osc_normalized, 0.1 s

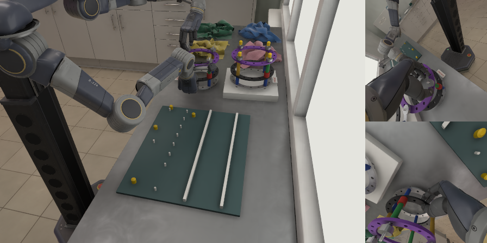R 496 211 52, 12 94 -31, -4 -30 -95, 0, tips 15 39 123, 24 54 125, 6 53 126, -10 43 56, -22 42 51. L 459 359 148, 0 0 -100, 45 90 0, 36, tips 15 -21 125, 24 -72 126, 6 -71 126, -10 -41 61, -22 -40 56. Base. Camera 548 -823 641, -9 78 -62, 100 8 -4

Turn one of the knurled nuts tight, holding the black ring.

[0.000, 0.000, 0.000, 0.000, 0.000, 0.000, 1.00, 0.000, 0.000, 0.000, 0.000, 0.000, 0.000, 0.000, 0.000, 0.000, 0.000, 0.000, 0.000, 0.000, 0.000, 0.000, -0.004, 0.004, 0.000, 0.002, 0.003, 0.327, 0.25, 0.000, 0.000, 0.000, 0.000, 0.000, 0.000, 0.000, 0.000, 0.000, 0.000, 0.000, 0.010, 0.000, 0.000, 0.000, 0.000, 0.000, 0.000]
